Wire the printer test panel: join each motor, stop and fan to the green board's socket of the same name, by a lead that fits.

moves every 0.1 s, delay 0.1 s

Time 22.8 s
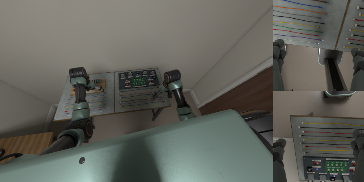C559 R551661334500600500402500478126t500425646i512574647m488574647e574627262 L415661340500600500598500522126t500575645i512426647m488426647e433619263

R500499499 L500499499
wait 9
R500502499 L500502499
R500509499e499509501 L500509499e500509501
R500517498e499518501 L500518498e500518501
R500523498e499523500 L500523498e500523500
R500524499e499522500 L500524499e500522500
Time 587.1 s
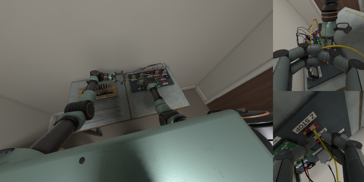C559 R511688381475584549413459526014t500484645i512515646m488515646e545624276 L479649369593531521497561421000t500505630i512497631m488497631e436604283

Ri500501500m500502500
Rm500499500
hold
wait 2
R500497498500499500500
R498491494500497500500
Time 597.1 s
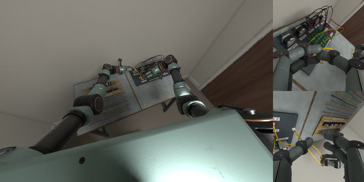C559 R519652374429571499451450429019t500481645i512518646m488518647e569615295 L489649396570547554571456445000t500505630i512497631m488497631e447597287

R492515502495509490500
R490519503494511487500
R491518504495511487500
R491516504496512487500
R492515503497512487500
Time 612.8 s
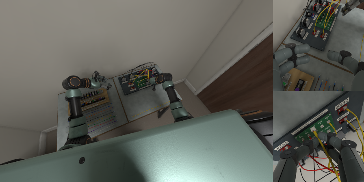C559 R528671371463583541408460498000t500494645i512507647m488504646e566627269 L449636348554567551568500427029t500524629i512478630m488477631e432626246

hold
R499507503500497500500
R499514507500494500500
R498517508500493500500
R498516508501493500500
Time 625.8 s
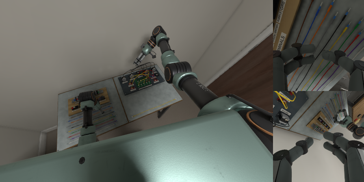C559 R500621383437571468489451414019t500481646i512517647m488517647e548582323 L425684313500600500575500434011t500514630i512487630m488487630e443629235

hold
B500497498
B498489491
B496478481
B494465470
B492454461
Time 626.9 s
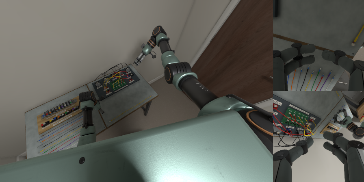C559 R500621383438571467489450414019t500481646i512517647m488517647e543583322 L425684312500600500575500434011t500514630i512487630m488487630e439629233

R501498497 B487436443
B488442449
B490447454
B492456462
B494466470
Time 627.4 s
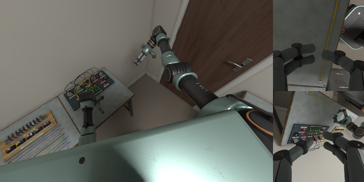C559 R500621383437571467489450414019t500481646i512517647m488517647e543583323 L424684313500600500575500434011t500514630i512487630m488487630e438629233

B497479481
L496500499 B499491491
hold
hold
hold
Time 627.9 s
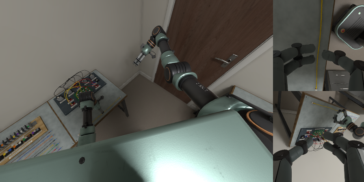C559 R499621383437571467489450414019t500481646i512517647m488517647e548582322 L424684313500600500575500434011t500514630i512487630m488487630e441629235

hold
hold
hold
hold
hold
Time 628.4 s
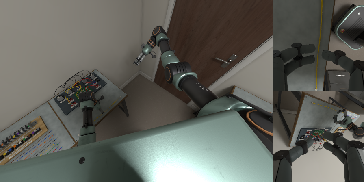C559 R500621383437571467489450414019t500481646i512517647m488517647e548582323 L425684313500600500575500434011t500514630i512487630m488487630e442629235

hold
hold
L507514505
L513528510
L516533511
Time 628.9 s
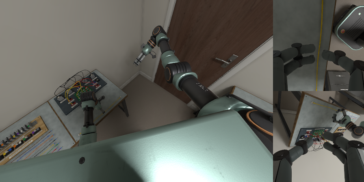C559 R500621383438571468489451414019t500481646i512517647m488517647e549582323 L427688314500600500575499434011t500514630i512487630m488487630e443629236

L513529508
L508522504
L503516501
L501514498
L500513498
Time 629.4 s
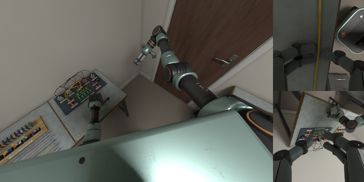C559 R500621383437571467489451414019t500481646i512517647m488517647e548582322 L431701318500600500575500434011t500514630i512487630m488487630e446628240

L500508498
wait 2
L500501499
L500502499
Lt500495500i500505500m500505500
L500503499
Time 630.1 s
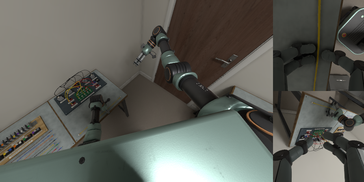C559 R500621383437571467489451414019t500481646i512517647m488517647e548582323 L431704317500600500575500434010t500514629i512487630m488487630e446628241

hold
Lt500496500i500505500m500505500
L500503498
Lt500497501i500504501m500504501
Lt500497501i500504501m500504501
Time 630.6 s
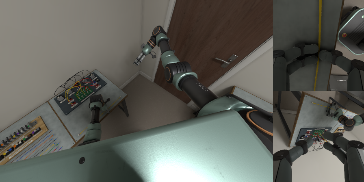C559 R500621383437571467489451414019t500481646i512517647m488517647e548582323 L431704318500600500575500434000t500509629i512492630m488492630e445628241

Lt500497501i500504501m500504501
L501504497t500496500i500505500m500505500
Lt500496500i500505500m500505500
L501504497t500500499i500501499m500501499
Lt500494496i500506497m500505497
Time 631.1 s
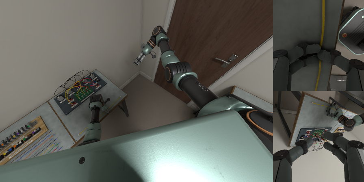C559 R500621383437571468489451414019t500481646i512517647m488517647e548582323 L431703318500600501575500434000t500507630i512495631m488495631e445628241

L501504497t500488491i500510493m500510493
Lt500484489i500514492m500513492
Li500513492
hold
hold
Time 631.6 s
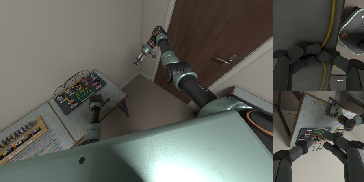C559 R500621383437571467489451414019t500481646i512517647m488517647e548582323 L431704318500600500575500434000t500506629i512496630m488496630e445628241

L501503497
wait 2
Rt500501500i500499500m500499500 L501500497
L501496497
L501493498
L500489501501500499500m500512492
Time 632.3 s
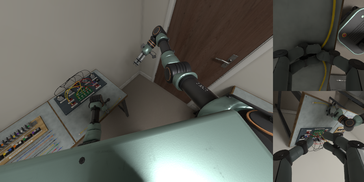C559 R500621383437571467489450414018t500482646i512517647m488517647e548582323 L431703317500600500575500434000t500505629i512496631m488496630e446628240

L498485504501500496500
L496480508502500493500
L494469513504501489500
L493460516505502486500i500513492
R500499498 L494452517506504484500
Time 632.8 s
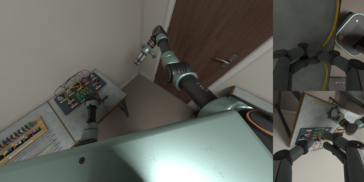C559 R500621383437571467489450414017t500482646i512516646m488516647e548582323 L430694321509600503574495433000t500505629i512496631m488497630e441628241

L496449514506506484500m500512492
L497446511507508484500
L499445508507510485500
L500446505506512486500
L502450504506513487500i500513491
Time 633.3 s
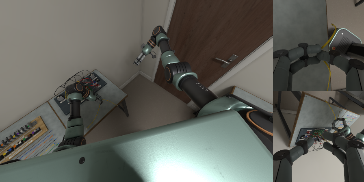C559 R500621383437571467489450414017t500482646i512516646m488516647e549582322 L429668328537592511563484424000t500506630i512497631m488497631e425625244

L505455506507513488500
L507459509508513489500
L509462514508514489500
L510465517509513489500
R500499498 L512468521510513490500
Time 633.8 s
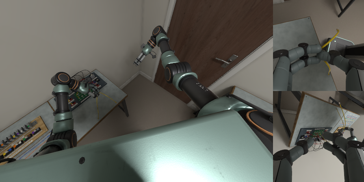C559 R500621383437571467489451414017t500482646i512516646m488516647e549582323 L432645333557581511539484409000t500506630i512497631m488497631e416620252

L514470523510512490500
L517470527511512490500
L518471529511511490500
L521471530512511490500
R500498498 L523472530512510490500
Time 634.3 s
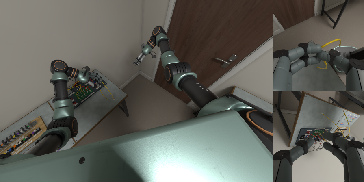C559 R500621383438571468489451414017t500482646i512516646m488516647e549583322 L439629346573567510516497401000t500506630i512497631m488497631e417613266

L526471530513510490500
L528470529513510491500
L530468527513511491500
R500499497 L530467524513511492500
L532465522514510492500
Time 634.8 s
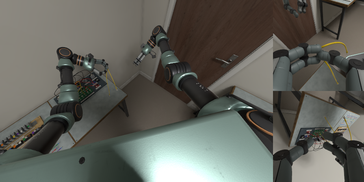C559 R500621383438571467489451414017t500482646i512516646m488516647e548582322 L453614362586551508498518402000t500506630i512497631m488497631e423602281

L533465519513510492500
R500498498 L535464517513511492500
L538462515514511492500
R500499498 L538463511513510493500
L539462508513510493500
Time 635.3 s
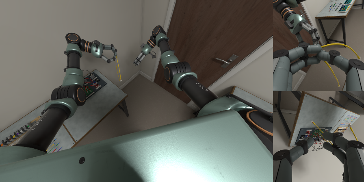C559 R500621383437571467489450414017t500482646i512516646m488516647e548582322 L471595372593537500484542411000t500505630i512497630m488497631e431586294

R499499497 L540461504513511493500
R499498497 L538464501512510494500
L525477499508506496500
L509491497
hold
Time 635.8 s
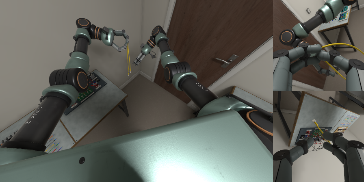C559 R499621383437571467489450414017t500482646i512516646m488516647e548582322 L489578375596528491475561425000t500505630i512497630m488497631e438570301

hold
hold
hold
L500499496
L500499495
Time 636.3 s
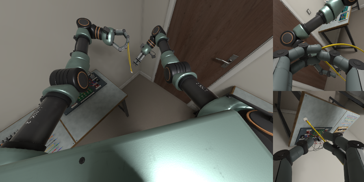C559 R499621383437571467489450414017t500482646i512516646m488516647e548582322 L490578375596527491475561425000t500506630i512497630m488497631e439570301

hold
hold
hold
hold
hold
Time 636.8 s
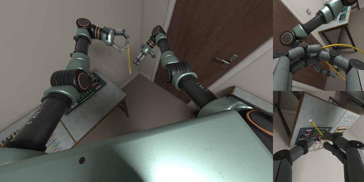C559 R499621383437571467489450414017t500482646i512516646m488516647e548582322 L489578375596527491475561425000t500506630i512497630m488497631e439571300

hold
hold
hold
hold
hold
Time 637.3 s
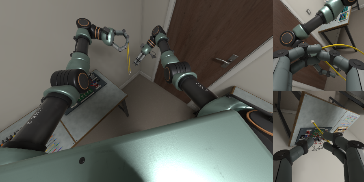C559 R499621383437571467489450414017t500482646i512516646m488516647e548582322 L489578375596527491475561425000t500506630i512497630m488497631e439571300

hold
hold
hold
hold
R494510492501501496500t500499500i500501500m500502500
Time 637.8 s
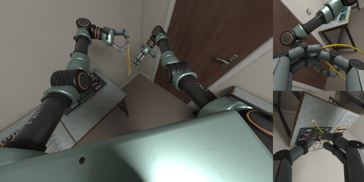C559 R499621383437571467489450414017t500482646i512516646m488516647e548582322 L489578375596527491475561425000t500506630i512497630m488497631e439571300

R488521486502503491500
R485525482503504490500
R485522482504505490500i500501500
R486519483505506491500
R487517484504506492500
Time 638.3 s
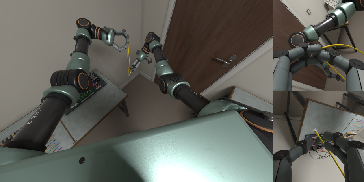C559 R494632377447581475476457413019t500481646i512517647m488518647e543594315 L490578375596527491475561425000t500505630i512497630m488497631e439571300

R488512488503506495500
R489508493503504497500
R488505498502503498500
R487502503
R487501506
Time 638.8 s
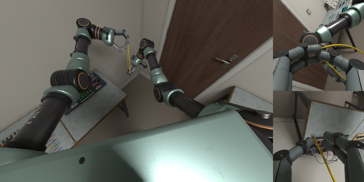C559 R487637374451586483466464413020t500481646i512518647m488518647e537602307 L489578375596527491475561425000t500505630i512497630m488497631e439571301

R488500505
R493500502
R498499500
hold
hold
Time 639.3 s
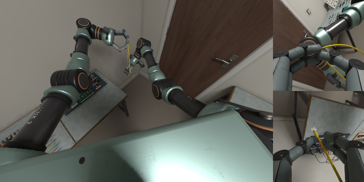C559 R483638376451586483466464413020t500481646i512518647m488518647e535598309 L489578375596527491475561425000t500506630i512497630m488497631e439571300

R501498499
R502498499t500505500i500496500m500496500 Li500513492
Ri500495500m500495500
Rt500505500m500495500
Rt500505500i500495500m500495500
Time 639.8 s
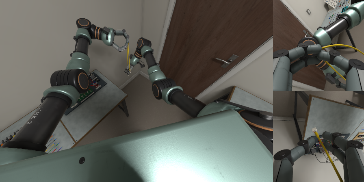C559 R484638376451586483466464413013t500485646i512515647m488515647e535598309 L489578375596527491475561425000t500506630i512497630m488497631e439571300

Rt500505500i500495500m500495500 Lt500485488
Rt500505500i500495500m500495500
Rt500505500i500495500m500494500
Rt500505500i500495500m500494500
Rt500501500i500499500m500499500
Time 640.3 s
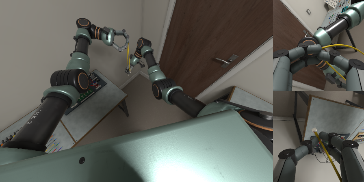C559 R484638376451586483466464413000t500492646i512508647m488508647e535598309 L489578375596527491475561425000t500506630i512497630m488497631e439571300

Rt500505498i500496498m500496498
Rt500507497i500494498m500496498
Ri500494498
hold
hold
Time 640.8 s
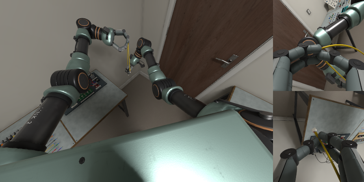C559 R484638376451586483466464413000t500494645i512507647m488504646e535598309 L489578375596527491475561425000t500506630i512497630m488497631e439571300

B501500503
B504501512
B509502525
B513504539
B517505550
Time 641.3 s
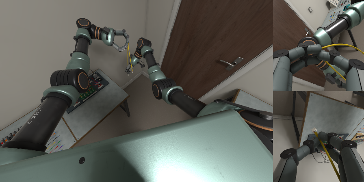C559 R483637376451585483466464413000t500494645i512507647m488504646e535598309 L489578375596528491475561425000t500506630i512497631m488497631e439571302

B521507561
B524507570
B525508575
B526509579
B527509580
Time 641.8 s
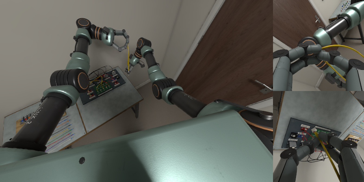C559 R484638376451586483466463413000t500494645i512507647m488504646e538598307 L489578375596528491475561425000t500506630i512497631m488497631e442571301

B526508578
B524508574
B522508566
B519506557
B516504547
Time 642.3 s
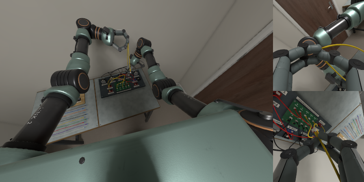C559 R484638376451586483466464413000t500494645i512507647m488504646e538598307 L490578375596527491475561425000t500506630i512497631m488497631e441571300

B511503534
B507502521
hold
hold
hold
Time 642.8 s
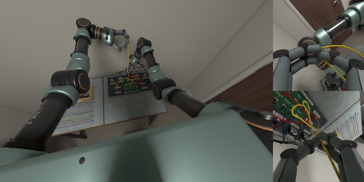C559 R484638376451586483466464413000t500494645i512507647m488504646e536598309 L490578375596527491476561425000t500506630i512497631m488497631e439572300

hold
hold
hold
hold
hold
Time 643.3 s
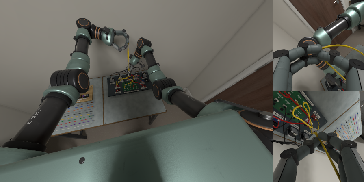C559 R484638376451586483466463413000t500494645i512507647m488504646e535598309 L490578375596527491475561425000t500506630i512497631m488497631e439571300

hold
hold
hold
hold
hold
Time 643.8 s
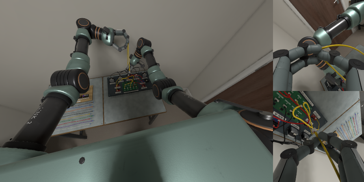C559 R484638376451586483466464413000t500494645i512507647m488504646e535598310 L489578375596527491475561425000t500506630i512497631m488497631e439571301

hold
R514503501500507500500 L508506495500499501500
R528507504500515500500 L516514494500497501500
R537509503499518500500 L521519492500496501500
R538507501499518500500 L521518492500496501500
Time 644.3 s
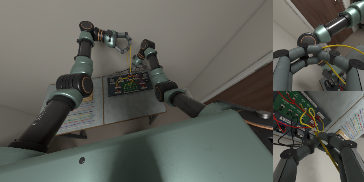C559 R491640377450586490455464419000t500494645i512507647m488504646e539602307 L494582374596528493477561424000t500506630i512497631m488497631e441576299

R536507499500518500500 L519516491500496501500
R534509498500519500500 L515517491500495500500
R528513497499519500500 L509520492501495499500
R521516496499519499500 L503523494501495499500
R515519497499517499500 L498525496500495499500
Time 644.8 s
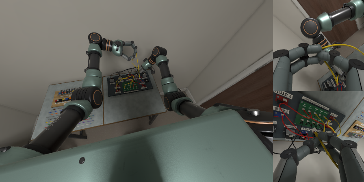C559 R508645378449586505431462438000t500494645i512507647m488504646e552612299 L501592371596529501483561423000t500506630i512497631m488497631e448590293

R511520498499516499500 L494526496500496499500
R508521498499516499500 L491527497500496500500
R507521498499516499500 L491526497500496500500
R507521497499515499500 L491526496500497500500
R507521497500515499500 L491528495500497500500
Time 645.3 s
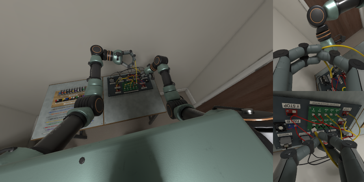C559 R513657378454587518415463462000t500494645i512507647m488504646e556619290 L498606371596528509489561422000t500506630i512497631m488497631e448599287

R508520496500515500500 L491528494500497501500
R508520496500516500500 L490529493500496501500
R509520495501516500500 L490529493501496501500
R509521495501516500500 L490532492500496501500
R509520495501515500500 L491531492500496501500
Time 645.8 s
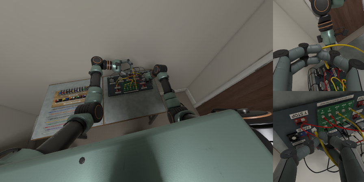C559 R518668377461587530408463487000t500494645i512507647m488504646e557623282 L493622368595529514493561421000t500506630i512497631m488497631e446606281

R508519496501513501500 L492529492500497501500
R506518498501510501500 L494526494500497501500m500512491
R503517501501508500500 L496523496500498501500
R500516504500506500500 L498523497500498501500
R497517505500504500500 L499521498
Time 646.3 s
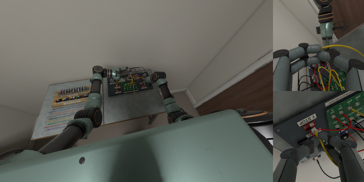C559 R521678377467586538408462504000t500494645i512507647m488504646e557625276 L490637366593530519496561421000t500506630i512497631m488497631e444610276

R496514507500503500500 L499518498500498501500
R496512507 L499514498
R497508509500501500500 L500510498
R497504509 L500505498
R498501506 L500501499
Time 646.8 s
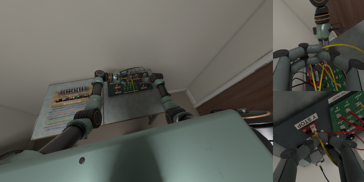C559 R520685381468586539408462508000t500494645i512507647m488504646e555624280 L490645366593531521497561421000t500506630i512497631m488497631e444611275

hold
hold
hold
hold
hold
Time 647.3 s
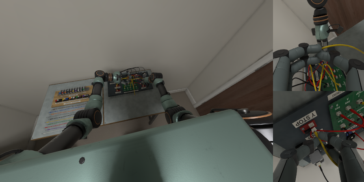C559 R519685382468586539408462508000t500494645i512507647m488504646e554623282 L490645366593531521497561421000t500506630i512497631m488497631e443611275

R500499500
L500498500
hold
hold
R500499499
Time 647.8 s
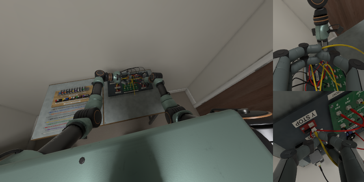C559 R519685383468586539408462508000t500494645i512507647m488504646e554623282 L490645366593531521497561421000t500506630i512497631m488497631e443610276

hold
hold
hold
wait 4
R499499498502505500500
R499500496503510500500
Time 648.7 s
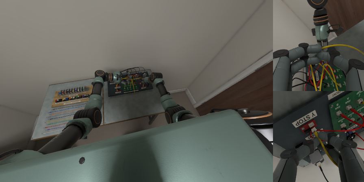C559 R519685383468586540408462509000t500494645i512507647m488504646e554623282 L490645366593531521497561421000t500506630i512497631m488497631e443610276

R499501495503512500500
R499501496503511500500
R499501497502507500500
hold
hold
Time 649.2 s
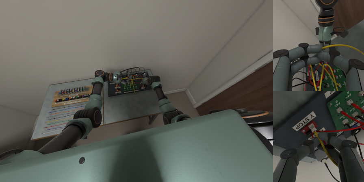C559 R519686382475584548410461522000t500494645i512507647m488504646e551625277 L490645366593531521497561421000t500506630i512497631m488497631e444610276

hold
hold
R500498499
hold
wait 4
R500501499500504500500
